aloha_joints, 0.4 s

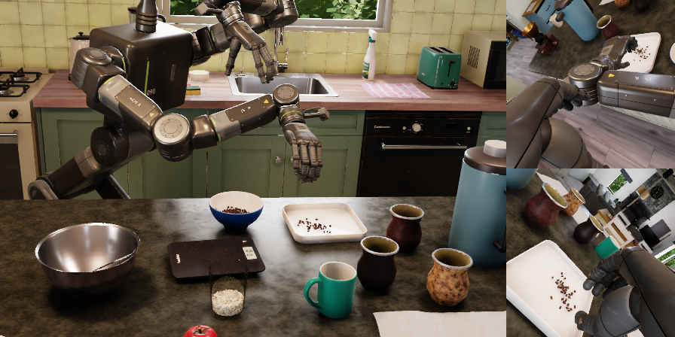R joints 75 6 -55 70 -6 -102 65, 690 -135 95, 20 -33 -92, 78 -52 36, 28, tips 14 26 124, 21 68 125, 4 68 125, -13 69 122, -28 71 109. L joints 126 13 -79 104 83 -101 89, 436 -33 290, 0 0 -100, -100 0 0, 96, tips 15 12 123, 21 -106 124, 4 -106 125, -13 -107 122, -28 -104 102. Torso joints 184. Camera 1307 -1359 650, -50 79 -37, 84 55 4
[2.207, 0.232, -1.379, 1.818, 1.444, -1.759, 1.557, 1.00, 0.015, 0.012, 0.123, 0.021, -0.106, 0.124, 0.004, -0.106, 0.125, -0.013, -0.107, 0.122, -0.028, -0.104, 0.102, 1.312, 0.108, -0.961, 1.225, -0.100, -1.774, 1.137, 0.29, 0.014, 0.026, 0.124, 0.021, 0.068, 0.125, 0.004, 0.068, 0.125, -0.013, 0.069, 0.122, -0.028, 0.071, 0.109, 0.184]

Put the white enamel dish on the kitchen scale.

[2.206, 0.232, -1.379, 1.818, 1.444, -1.758, 1.558, 1.00, 0.015, 0.012, 0.123, 0.021, -0.106, 0.124, 0.004, -0.106, 0.125, -0.013, -0.107, 0.122, -0.028, -0.104, 0.102, 1.289, -0.020, -0.928, 1.032, -0.179, -1.754, 1.382, 0.29, 0.015, 0.025, 0.124, 0.021, 0.068, 0.125, 0.004, 0.068, 0.125, -0.013, 0.068, 0.122, -0.027, 0.071, 0.109, 0.185]
